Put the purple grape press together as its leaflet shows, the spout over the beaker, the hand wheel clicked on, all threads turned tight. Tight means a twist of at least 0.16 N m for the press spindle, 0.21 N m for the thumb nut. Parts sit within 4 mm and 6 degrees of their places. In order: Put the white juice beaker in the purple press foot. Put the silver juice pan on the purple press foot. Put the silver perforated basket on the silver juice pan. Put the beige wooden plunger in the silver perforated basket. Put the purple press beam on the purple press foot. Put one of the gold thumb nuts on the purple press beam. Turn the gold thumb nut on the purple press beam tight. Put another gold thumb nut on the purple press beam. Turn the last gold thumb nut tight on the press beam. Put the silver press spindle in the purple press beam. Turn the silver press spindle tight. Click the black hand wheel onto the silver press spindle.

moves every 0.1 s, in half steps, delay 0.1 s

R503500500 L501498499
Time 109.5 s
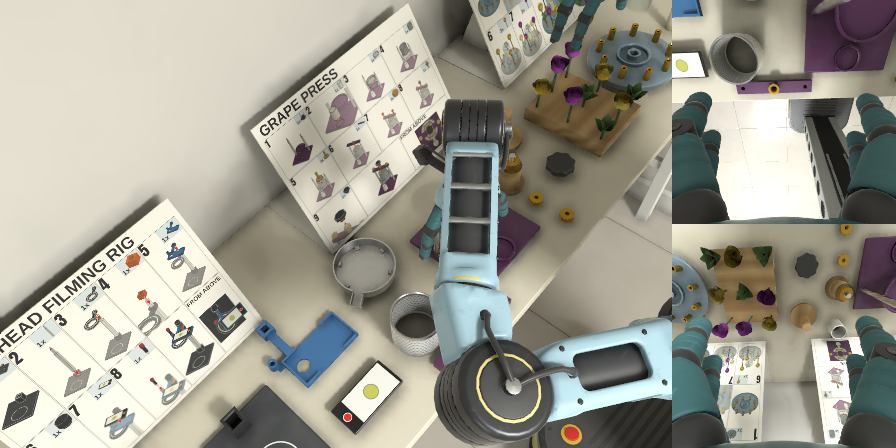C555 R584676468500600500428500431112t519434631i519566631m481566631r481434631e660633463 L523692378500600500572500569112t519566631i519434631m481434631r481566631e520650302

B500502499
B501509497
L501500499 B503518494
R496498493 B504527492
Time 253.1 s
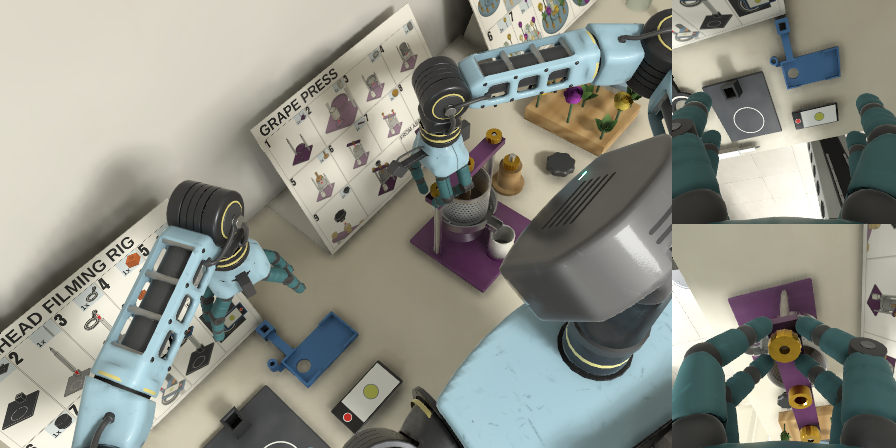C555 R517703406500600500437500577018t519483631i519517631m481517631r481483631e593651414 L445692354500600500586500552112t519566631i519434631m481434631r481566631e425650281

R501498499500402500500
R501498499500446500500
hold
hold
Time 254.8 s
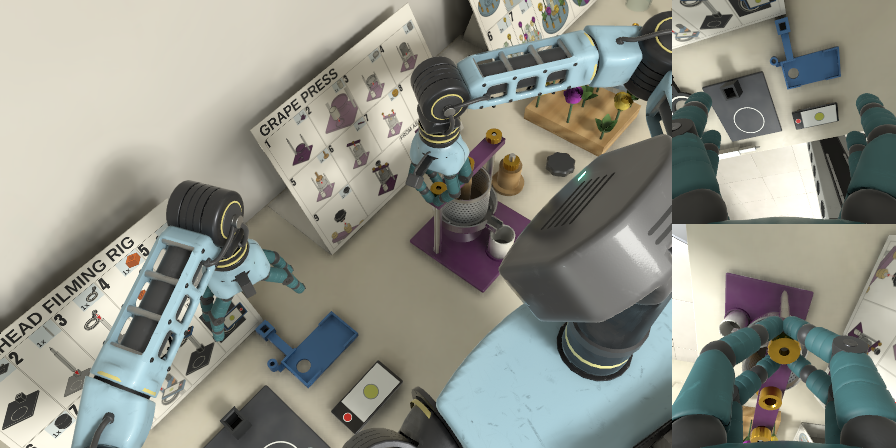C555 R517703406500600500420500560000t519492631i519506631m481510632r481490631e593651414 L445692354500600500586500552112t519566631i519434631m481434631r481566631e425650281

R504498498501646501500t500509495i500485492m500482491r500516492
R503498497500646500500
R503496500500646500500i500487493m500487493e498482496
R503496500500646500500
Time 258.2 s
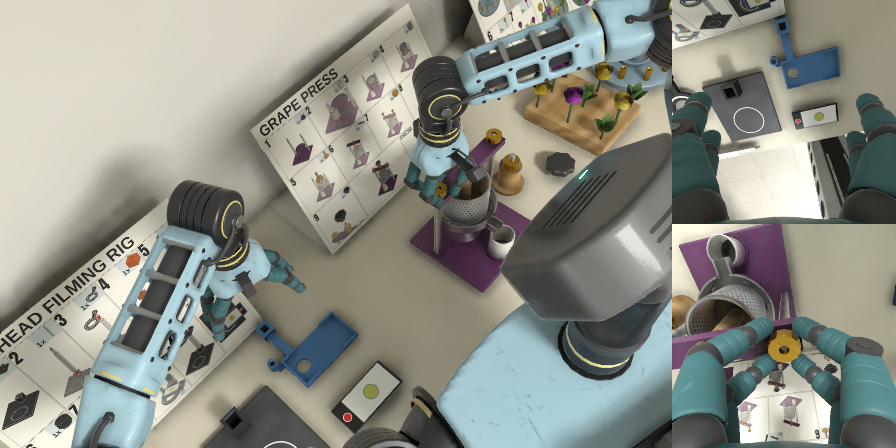C555 R517703406501600500423500436016t518484631i519516631m481516631r481484631e591632407 L445692354500600500586500552112t519566631i519434631m481434631r481566631e425650281

R503500500499360501500i500500501
R503500500500356500500i500498500m500498500e502522510
R503500500500354500500
R501500499500354500500
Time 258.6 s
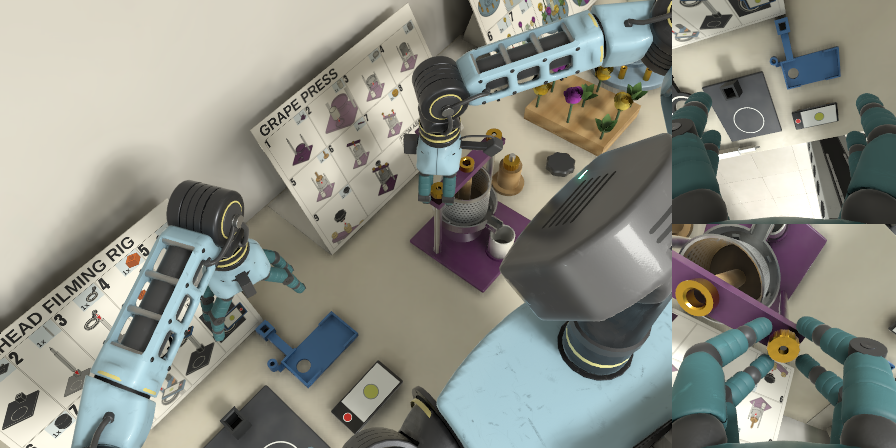C555 R517704406500600500492500400019t518483631i519518631m481518631r481483631e592637409 L445693354500600500586500552112t519566631i519434631m481434631r481566631e425650281

R501500499500354500500
R503500500500356500500
R503500500500356500500e502518507
R503498497500356500500
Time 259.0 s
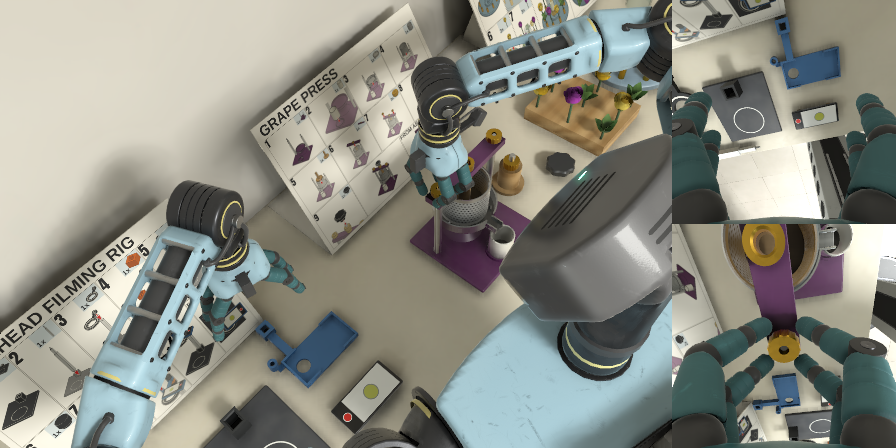C555 R517704406500600500569500428018t518483631i519517631m481517631r481483631e592641411 L445692354500600500586500552112t519566631i519434631m481434631r481566631e425650281

R503498497500354500500
R501498499499354501500
R503500500499354501500e500518506
R503500500499354501500
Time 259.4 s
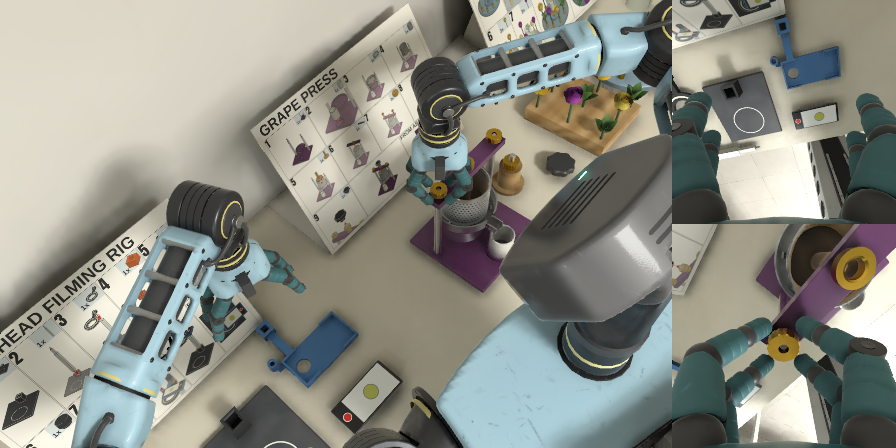C555 R517703406501600500600499504018t518483631i519517631m481517631r481483631e593644412 L445692354500600500586500552112t519566631i519434631m481434631r481566631e425650281

R503500500501354501500
R503498497501354501500
R501500499500354500500e499514504
R501500499500356500500
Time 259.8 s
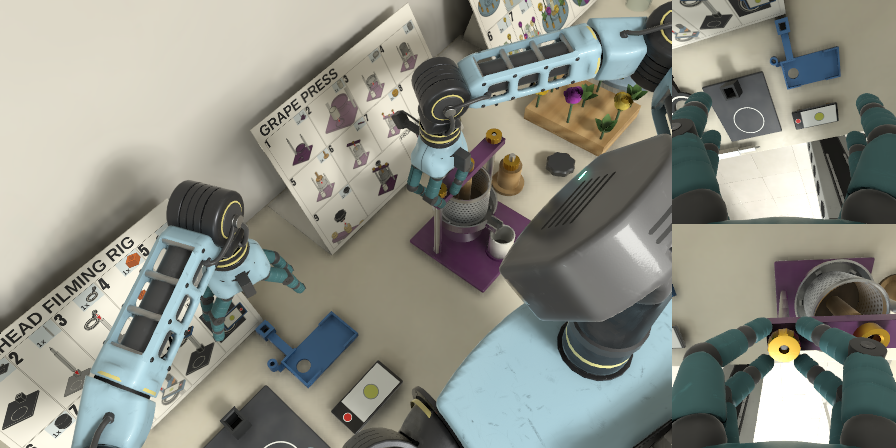C555 R517703406500600500563500577018t518483631i519517631m481517631r481483631e593647413 L445692354500600500586500552112t519566631i519434631m481434631r481566631e425650281

R501500499500356500500
R501498499500354500500
R503498500500354500500
R503500500500354500500e500514503
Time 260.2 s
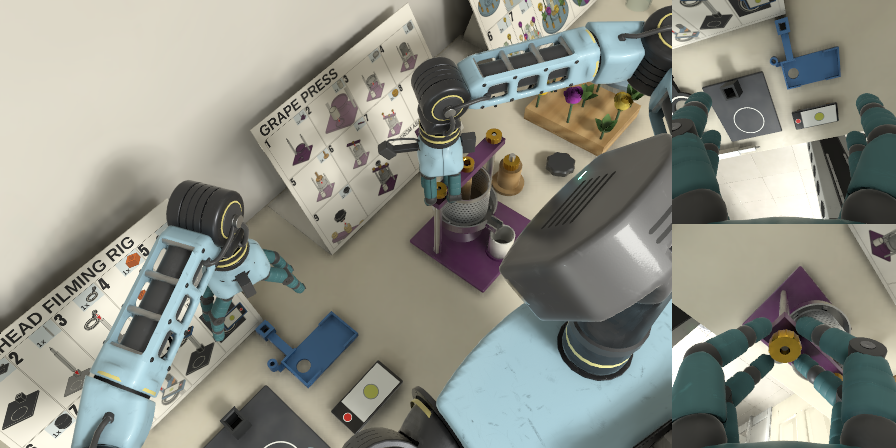C555 R516703406500600500484500599018t518483631i519517631m481517631r481483631e593649413 L445692354500600500586500552112t519566631i519434631m481434631r481566631e425650281

R503500500500354500500
R501500499500354500500
R501498499499362499500e499506501
R501498499500402500500
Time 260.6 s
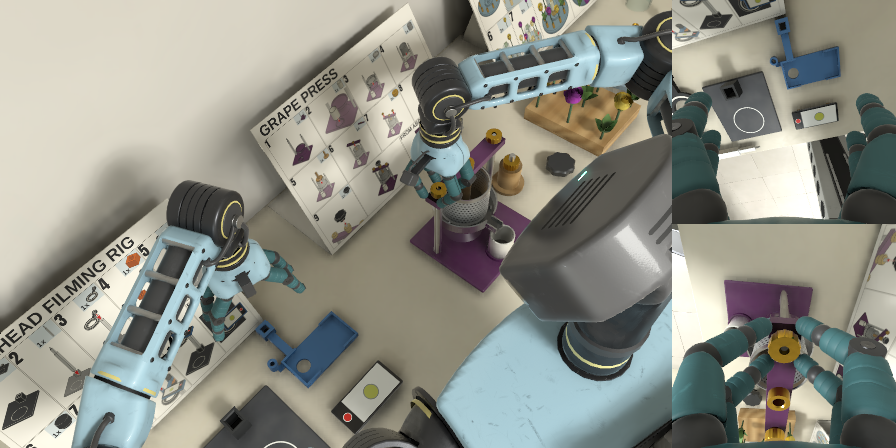C555 R517704406500600500416500554018t518483631i519517631m481517631r481483631e593651414 L445692354500600500586500552112t519566631i519434631m481434631r481566631e425650281

R501498499500446500500
R503500497500480500500
hold
hold
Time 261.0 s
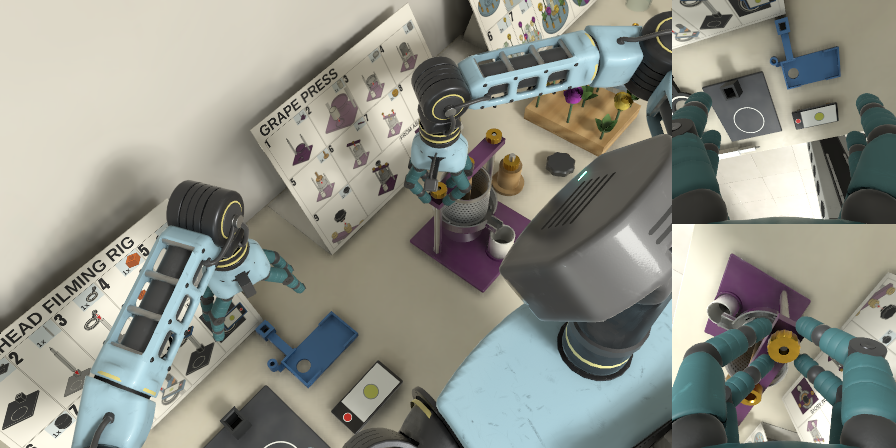C555 R517704406500600500403500523018t518483631i519517631m481517631r481483631e593652414 L445692354500600500586500552112t519566631i519434631m481434631r481566631e425650281

hold
R503498500t500504500i500495500m500495500r500505500
hold
Rt500504500i500495500m500495500
Rt500504500i500495500m500495500r500505500
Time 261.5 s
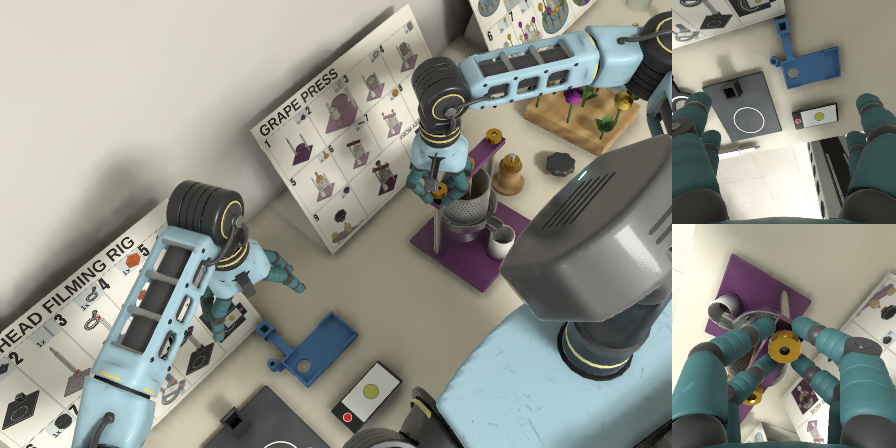C555 R517703406500600500403500523011t518486631i519513631m481513631r481487631e593652414 L445692354500600500586500552112t519566631i519434631m481434631r481566631e425650281

Rt500504500i500495500m500495500r500505500
R501498499500506500500t500504500i500495500m500499500r500505500
R501498499500546500500t500505500i500495500m500501500r500505500
R501500499500590500500t500501500i500498500m500497499r500501500
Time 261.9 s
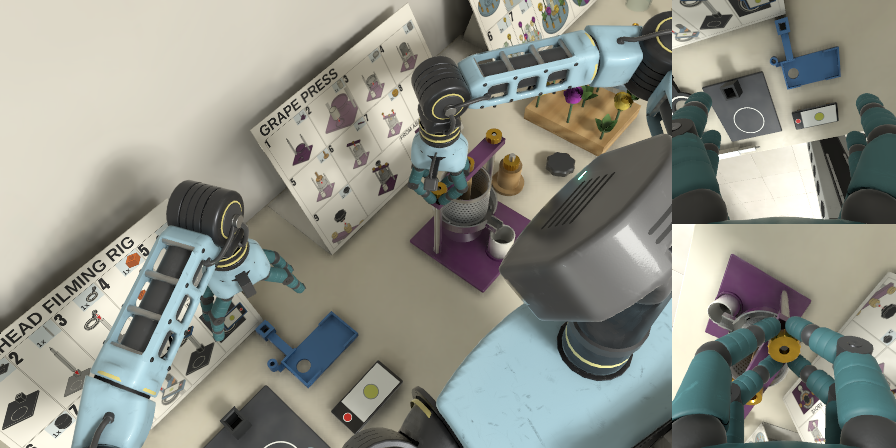C555 R517703406500600500403500526002t518490631i519509631m481511632r481491631e593652414 L445692354500600500586500552112t519566631i519434631m481434631r481566631e425650281

R503500500500624500500t500503498i500493497m500490497r500507497
R503500500500640500500t500509496i500486493m500483493r500513493
R503498500500644500500t500511495i500484492m500482492r500515492e500486497
R503498497500646500500
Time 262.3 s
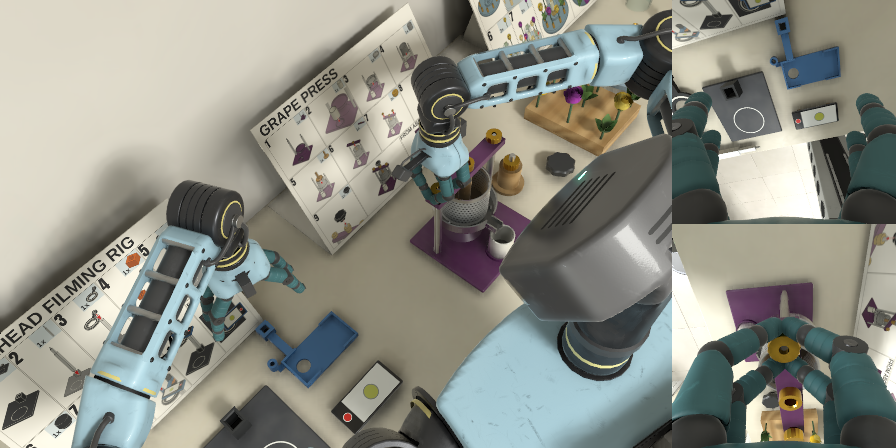C555 R517704406500600500442500582000t518493630i519505630m481507630r481495630e593651414 L445692354500600500586500552112t519566631i519434631m481434631r481566631e425650281

R503498497501646501500
R503498497501646501500
R503498497500646500500i500487493e500480494
R504498498500646500500
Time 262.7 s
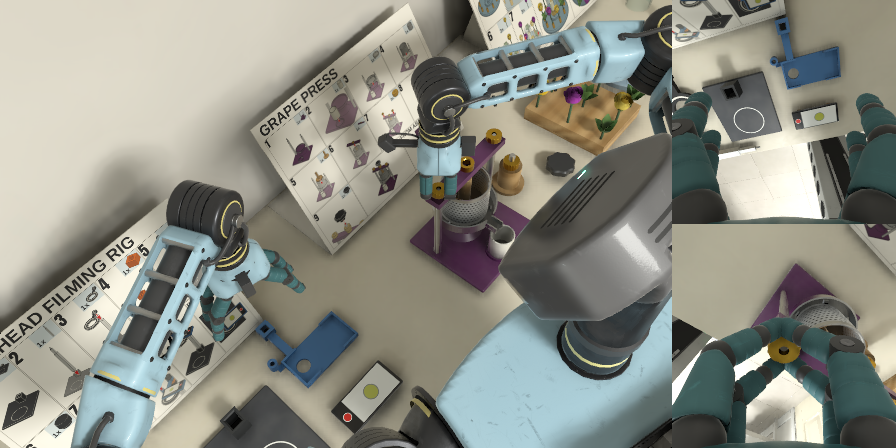C555 R517704406500600500523500597000t519495629i519502629m481506631r481495630e593649413 L445693354500600500586500552112t519566631i519434631m481434631r481566631e425650281

R504498498500646500500
R503498497500646500500
R503496497501646501500
R503498497500646500500
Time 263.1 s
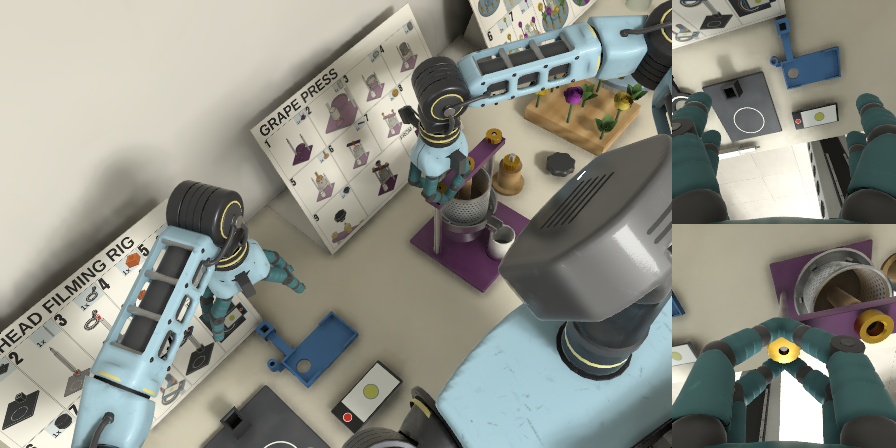C555 R517704406500600500588500548000t519495629i519502629m481506631r481495630e593646412 L445692354500600500586500552112t519566631i519434631m481434631r481566631e425650281

R503498497500646500500e496478493
R503496497500646500500r500515493
R503496497501646499500
R501498499501646499500
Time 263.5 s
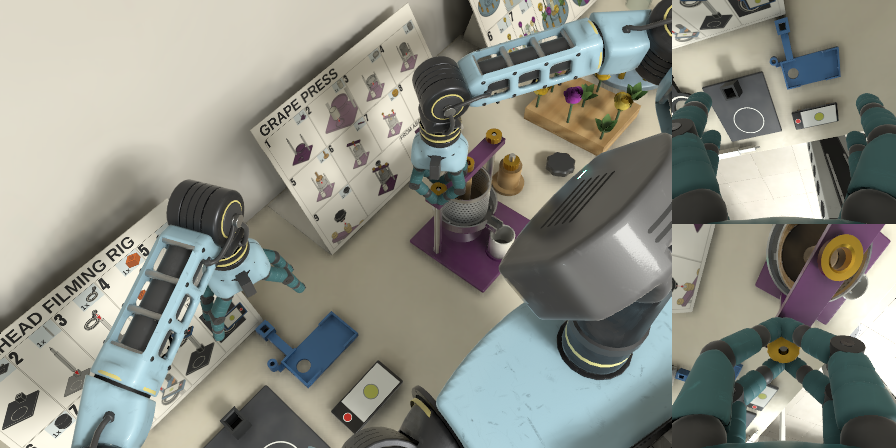C555 R517704406500600500594500466000t519495630i519501629m481506631r481495630e593643412 L445692354500600500586500552112t519566631i519434631m481434631r481566631e425650281

R501496499500646500500
R501498499500646500500e495476490
R501498499500646500500
R501496499500646500500
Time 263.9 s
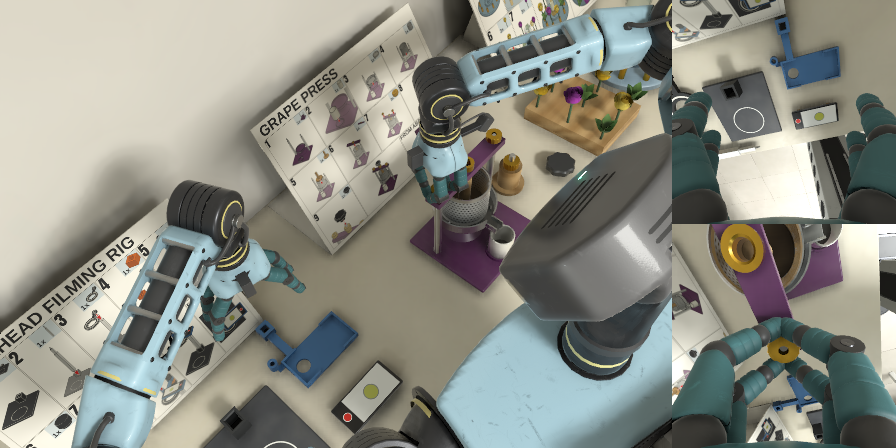C555 R517704406500600500537500407000t519495630i519501629m481506631r481495630e593640410 L445692354500600500586500552112t519566631i519434631m481434631r481566631e425650281

R501496499500646500500
R501496499500646500500
R501496499500646500500
R501496499500638500500e493474488
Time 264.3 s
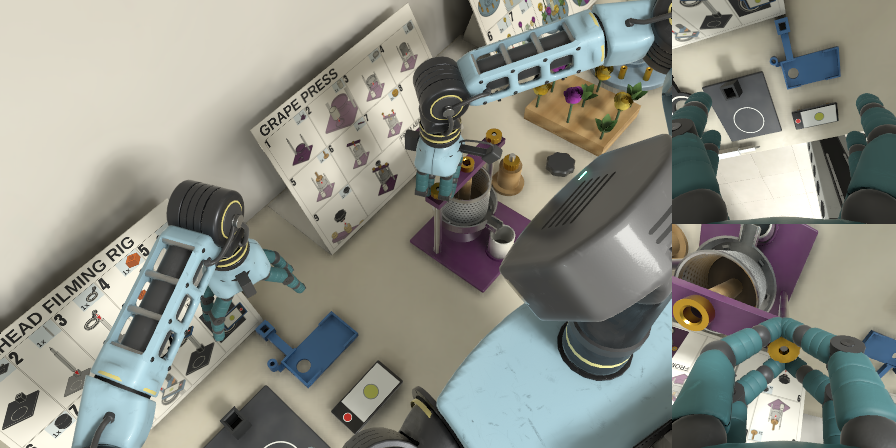C555 R517704406500600500454500411000t519495630i519502629m481506631r481495630e592636409 L445692354500600500586500552112t519566631i519434631m481434631r481566631e425650281

R503496500500598500500
R503496500500554500500
hold
Rt500506497i500491495m500486493r500512493
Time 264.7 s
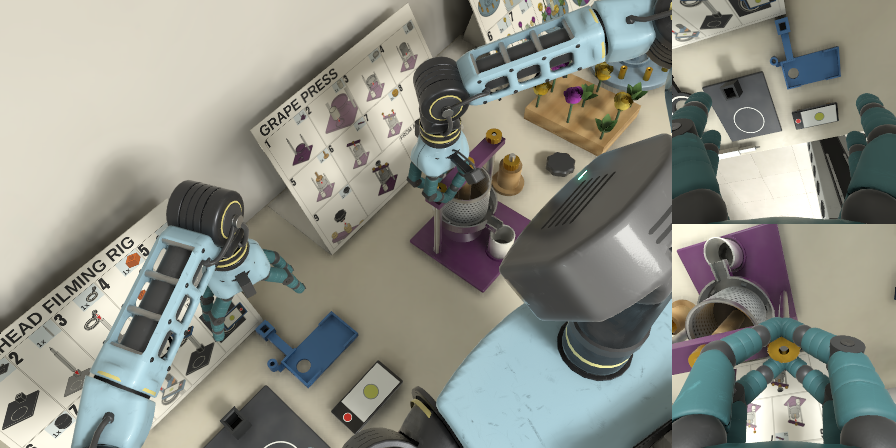C555 R517704406500600500416500446000t519495630i519502629m481506631r481495630e592632407 L445692354500600500586500552112t519566631i519434631m481434631r481566631e425650281

Rt500505498i500493497m500489495r500510495
Ri500493496m500488494r500511495
Rt500503499i500495497m500490495r500509496
Rt499497500i500503500m500498498r500501498
Rt499490501i500512501m500507499r500492500
Rt499488501i500515502m500510500r500489500
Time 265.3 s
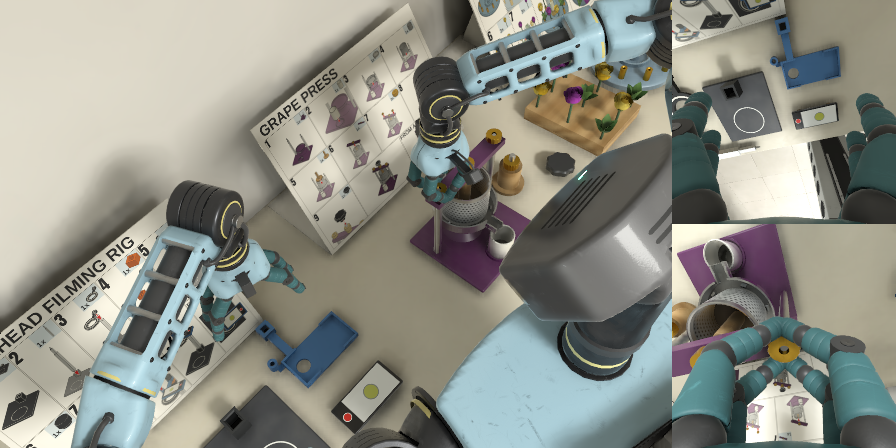C555 R517704406500600500415500447000t519495630i519502629m481507631r481494631e592632407 L445692354500600500586500552112t519566631i519434631m481434631r481566631e425650281

R501498499500474500500t500490501i500515502m500510500r500488501
R501500499500428500500t500496501i500511501m500506501
R501500499500386500500i500503500r500497500
R501500499500364500500i500499500
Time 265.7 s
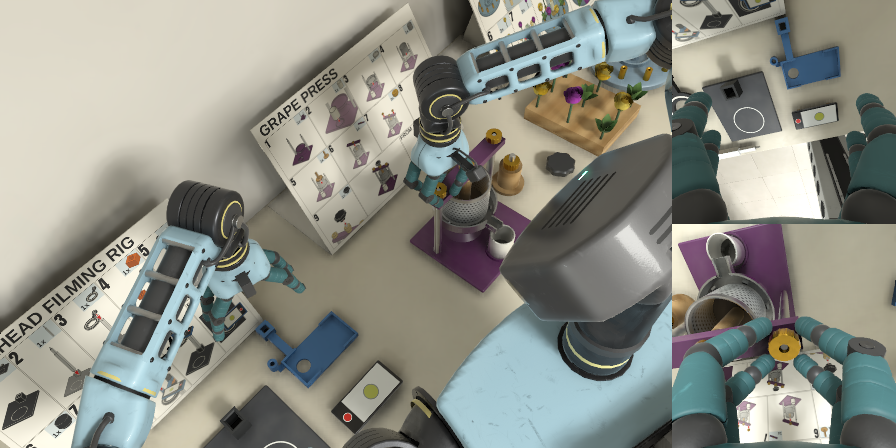C555 R517703406500600500424500436019t518483631i519518631m481517631r481483631e592633407 L445692354500600500586500552112t519566631i519434631m481434631r481566631e425650281

R503500497500356500500r500501500
R503500497500352500500m500499500e500522508
R504500498500350500500
R503500500500350500500
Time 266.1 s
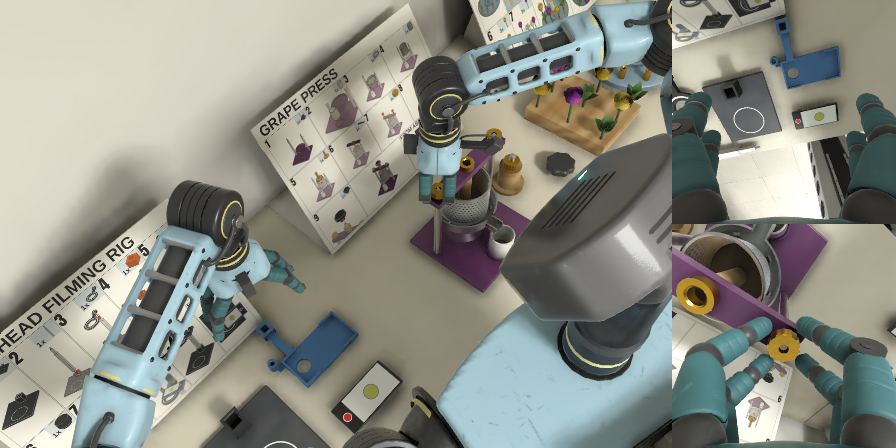C555 R517703406500600500494500400018t518483631i519517631m481518631r481483631e592637410 L445693354500600500586500552112t519566631i519434631m481434631r481566631e425650281

R503500500500352500500
R501498499500352500500e499518507
R501498499501352501500
R503500497501352501500
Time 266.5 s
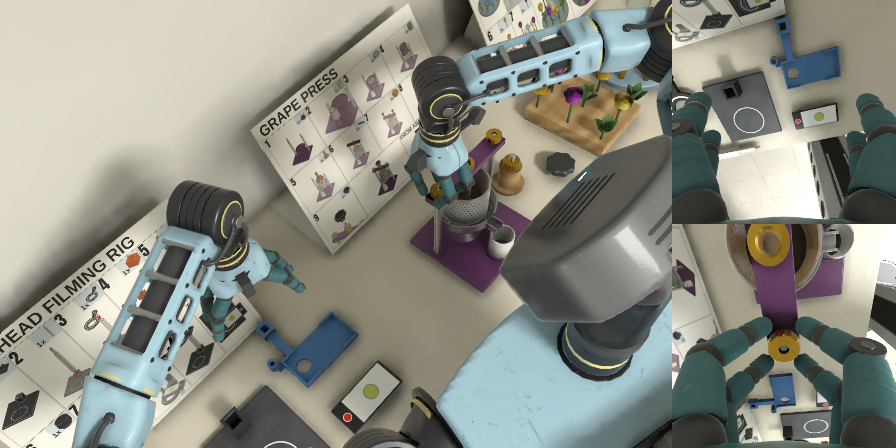C555 R517703406500600500572500431018t518483631i519517631m481517631r481483631e593641411 L445692354500600500586500552112t519566631i519434631m481434631r481566631e425650281

R503500497500350500500
R503500500500350500500e499520507
R503498500500352500500
R503500500500352500500
